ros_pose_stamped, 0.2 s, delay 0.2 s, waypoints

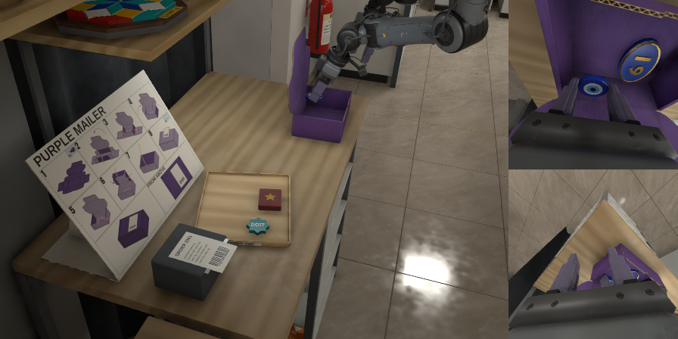R 322 -129 160, 21 2 -98, -82 54 -16, 50. L 406 30 77, 40 7 -91, -15 99 1, 50. Base. Camera 16 1374 771, 33 -74 -58, -91 -41 1
right_pose: {position: {x: 0.3219, y: -0.1292, z: 0.1604}, orientation: {x: -0.477, y: 0.873, z: -0.040, w: 0.097}}
right_gripper: {position: 0.0504}
left_pose: {position: {x: 0.4064, y: 0.0295, z: 0.0766}, orientation: {x: -0.071, y: 0.976, z: 0.019, w: 0.206}}
left_gripper: {position: 0.0501}
base: {forward: 0.0000, left: 0.0000, turn_left: 0.000}

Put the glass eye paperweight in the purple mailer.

right_pose: {position: {x: 0.3213, y: -0.1289, z: 0.1606}, orientation: {x: -0.477, y: 0.873, z: -0.040, w: 0.096}}
left_pose: {position: {x: 0.4064, y: 0.0295, z: 0.0246}, orientation: {x: -0.070, y: 0.976, z: 0.015, w: 0.205}}
left_gripper: {position: 0.0452}
base: {forward: 0.0000, left: -0.0001, turn_left: 0.000}
